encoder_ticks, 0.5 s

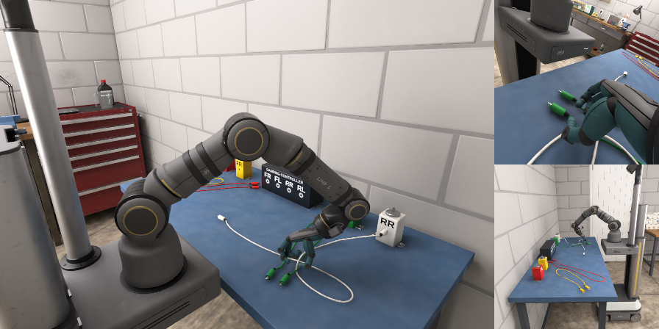R joints 31 49 -1 83 9 91 -134, 345 -174 32, -40 -13 -91, -30 95 0, 12, tips 14 22 90, 14 57 92, 6 36 62. Torso joints 512. Base. Camera -120 -555 526, 60 72 -34, 76 -65 -2
2400,2607,2037,2988,2146,3087,522,12,14,22,90,14,57,92,6,36,62,512,0,0,2048

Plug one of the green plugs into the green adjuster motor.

2411,2592,2033,3047,2146,3045,512,12,14,22,90,14,57,91,6,37,62,512,0,0,2048
